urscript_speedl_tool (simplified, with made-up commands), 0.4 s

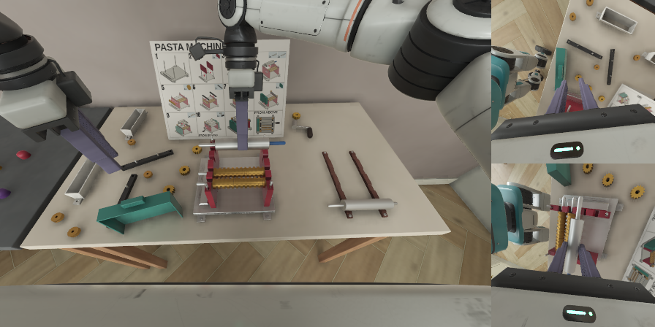R -8 324 312, 1 93 -36, -3 36 93, 30. L -271 276 216, 0 100 0, -53 0 85, 29. Base. Head 0 53. Camera 493, 0 80 60, 100 0 0

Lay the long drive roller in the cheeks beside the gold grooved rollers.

right: speedl(in_tool([0.026, 0.017, 0.048, 0.03, -0.01, 0.00]), a=5)
right: rq_move(255)
left: speedl(in_tool([0.000, 0.000, 0.000, 0.00, 0.00, 0.00]), a=5)
left: rq_move(197)
set_base([0.000, 0.000, 0.000])
set_head([0.00, 0.00])
